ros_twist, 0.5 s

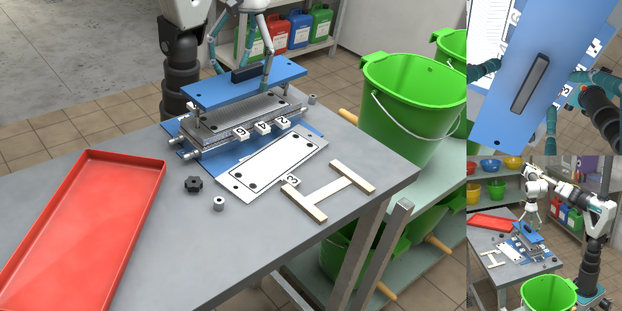R 446 -214 140, -1 0 -100, -99 16 1, 85, tips 0 -71 198, 34 24 199, -22 26 198. Base. Camera 987 -841 587, -51 58 -63, 72 69 7

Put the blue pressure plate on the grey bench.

twist: {linear: {x: 0.090, y: -0.106, z: -0.004}, angular: {x: 0.00, y: -0.01, z: -0.01}}
gripper: {position: 0.070}
thumb: {thumb_x: 0.000, thumb_y: 0.000, thumb_z: 0.000}
index: {index_x: 0.000, index_y: 0.000, index_z: 0.000}
middle: {middle_x: -0.002, middle_y: 0.001, middle_z: 0.002}
cmd_vel: {linear: {x: 0.000, y: 0.000}, angular: {z: 0.000}}
